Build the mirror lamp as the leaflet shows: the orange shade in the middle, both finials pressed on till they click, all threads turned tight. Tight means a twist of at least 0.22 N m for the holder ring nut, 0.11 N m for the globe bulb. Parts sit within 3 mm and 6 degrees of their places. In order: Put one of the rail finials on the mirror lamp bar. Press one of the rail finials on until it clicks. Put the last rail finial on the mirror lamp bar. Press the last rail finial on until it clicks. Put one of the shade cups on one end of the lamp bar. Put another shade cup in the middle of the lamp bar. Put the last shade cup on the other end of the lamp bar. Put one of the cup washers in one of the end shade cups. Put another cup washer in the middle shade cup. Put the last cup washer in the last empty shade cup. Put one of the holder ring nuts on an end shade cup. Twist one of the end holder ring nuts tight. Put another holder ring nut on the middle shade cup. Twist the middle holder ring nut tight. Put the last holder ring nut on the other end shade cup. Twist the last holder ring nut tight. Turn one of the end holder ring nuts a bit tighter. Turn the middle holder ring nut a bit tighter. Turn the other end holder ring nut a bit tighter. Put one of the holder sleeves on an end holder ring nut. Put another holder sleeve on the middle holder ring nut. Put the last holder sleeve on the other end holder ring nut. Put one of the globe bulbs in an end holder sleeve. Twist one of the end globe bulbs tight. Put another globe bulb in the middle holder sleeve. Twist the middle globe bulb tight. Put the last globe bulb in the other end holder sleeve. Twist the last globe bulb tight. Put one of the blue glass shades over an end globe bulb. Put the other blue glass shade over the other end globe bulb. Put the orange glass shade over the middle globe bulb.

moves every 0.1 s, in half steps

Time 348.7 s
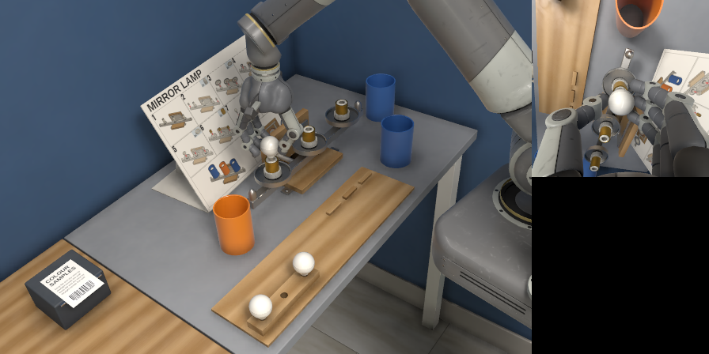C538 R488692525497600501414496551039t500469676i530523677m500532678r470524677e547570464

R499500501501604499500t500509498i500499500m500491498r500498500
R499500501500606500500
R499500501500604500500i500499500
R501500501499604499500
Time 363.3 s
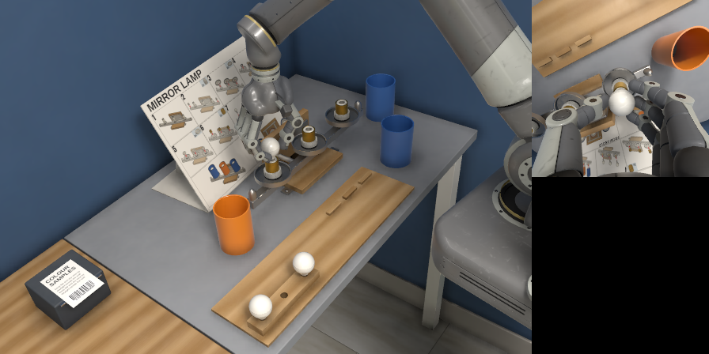C538 R488694525497600499404497471038t500470675i530522676m500531678r470522676e551570472

R497496497501606501500t500514496i500499500
R497496497501604501500
R496496498500604500500i500499500
R496496498500606500500m500487497
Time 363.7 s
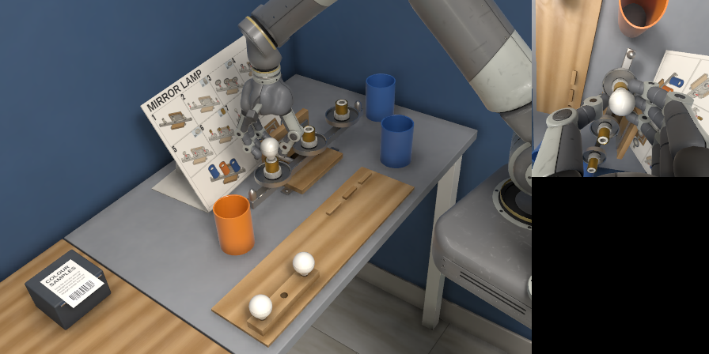C538 R488694525497600501413497549037t500470675i530521676m500531678r470521676e547570465

R497496500501606499500e471510461
R496496501500604500500
R497496503500604500500
R497496503500604500500
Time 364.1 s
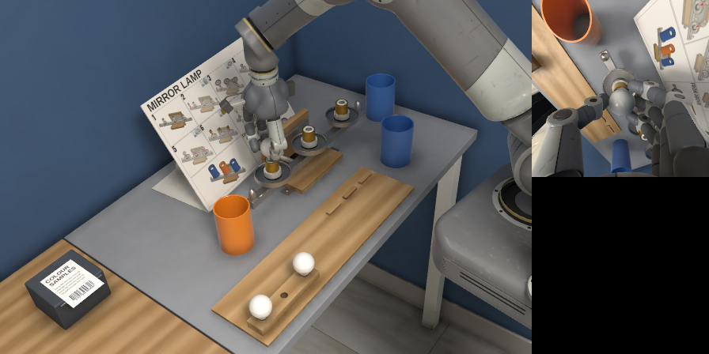C538 R487694525499600503475497597037t500471676i530520676m500531678r470521676e541572457

R499496501500604500500e465522464
R500496503500604500500
R500496503500604500500
R503496503500604500500
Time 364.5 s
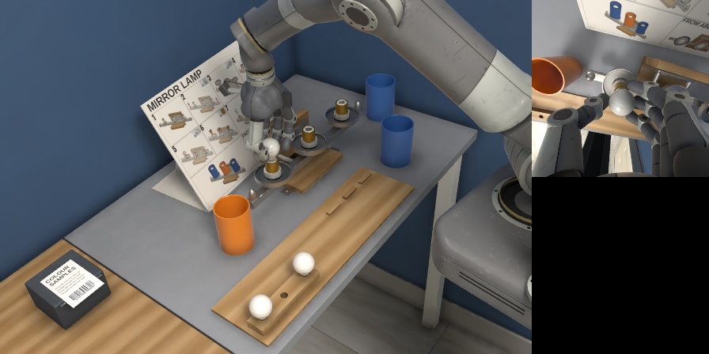C538 R487694525501600503544497590037t500471676i530520676m500531678r470521676e534577450

R503496503499604499500
R503496503499604499500
R504496502500602500500
R504496502500590500500t500515496i500499501m500486497r500499500
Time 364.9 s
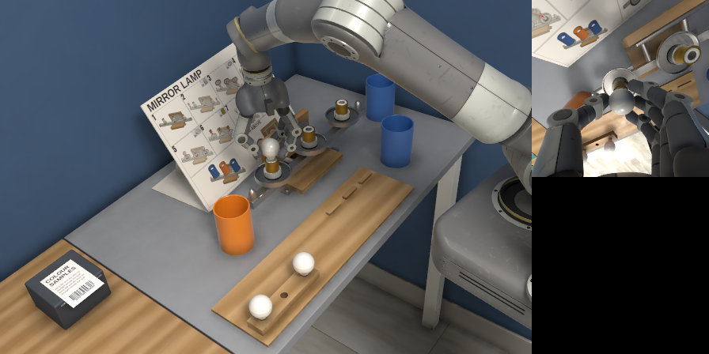C538 R487694525503600501597496523038t500471676i530520676m500532679r470521676e527585444

R506496503500578500500e475532480
R504498504500570500500
R505498509500564500500i500498499m500484496
R507498507500560500500
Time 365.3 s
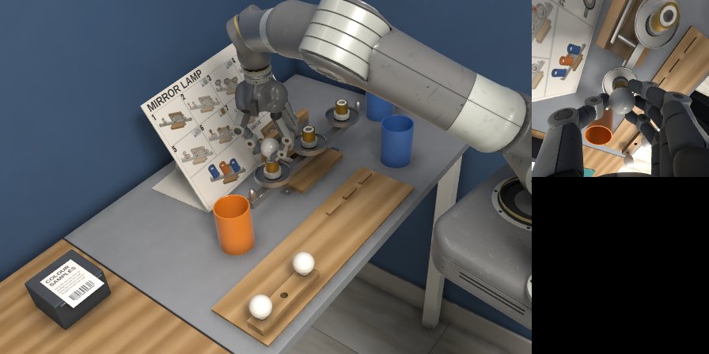C538 R487694525503600499596497472038t500471676i530519676m500532679r470520676e522591440

R507498502500554500500
R508498503501546499500
R508498506500536500500
R511498506500522500500
